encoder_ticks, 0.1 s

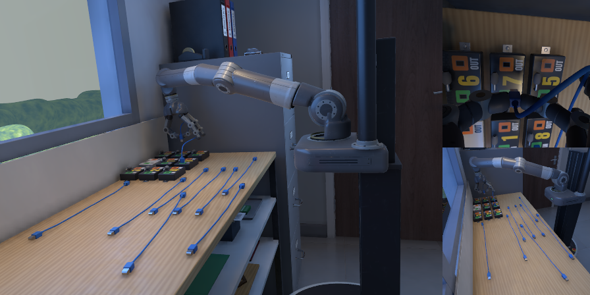R joints 2 67 -53 38 -102 -114 5, 742 -235 106, -13 -7 -99, -99 -3 13, 9, tips 0 -19 158, 30 95 176, 0 13 159, -30 94 176. Torso joints 709. Base. Camera -11 1330 378, 33 -92 -19, -94 -32 -9
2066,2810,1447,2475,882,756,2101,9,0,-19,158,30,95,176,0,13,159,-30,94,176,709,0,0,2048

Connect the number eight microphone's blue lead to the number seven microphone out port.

2119,2850,1463,2397,896,744,2116,0,0,5,142,30,95,176,0,-23,131,-30,95,176,710,0,0,2048
